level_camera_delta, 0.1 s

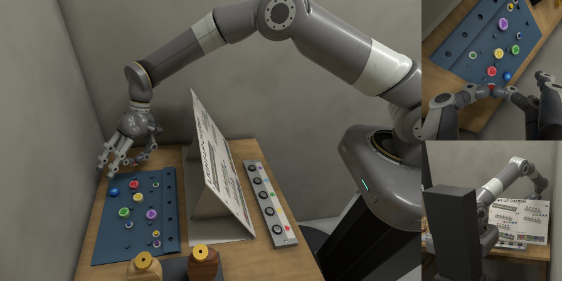R -229 542 526, -16 92 -36, -63 -37 -68, 4, tips 0 -16 158, 30 98 175, 0 12 160, -30 95 176. Base. Camera 1451, 3 64 77, 100 -4 0

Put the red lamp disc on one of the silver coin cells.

R516469490503517500496t500504498i500500500m500494497r500500500 B500500500
